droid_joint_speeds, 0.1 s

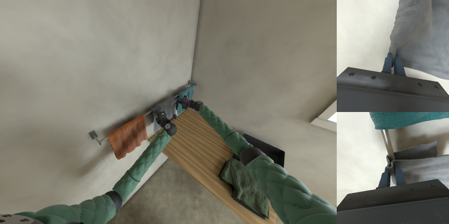R joints 52 16 -50 63 131 -38 5, 1019 77 1173, 34 94 0, 0 0 -100, 14. L joints 17 12 -29 109 -62 -75 -28, 818 204 1172, 79 61 0, 0 0 -100, 8. Torso joints 933. Base. Head 9 37. Camera 153 13 1705, 78 12 -61, 15 -99 0

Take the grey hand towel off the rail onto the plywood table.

[0.01, 0.02, -0.04, 0.04, 0.03, 0.03, 0.01, 0.90, 0.00, 0.00, 0.00, 0.02, 0.02, -0.01, -0.03, 0.96, -0.008, 0.000, 0.000, 0.00, 0.00, 0.00]
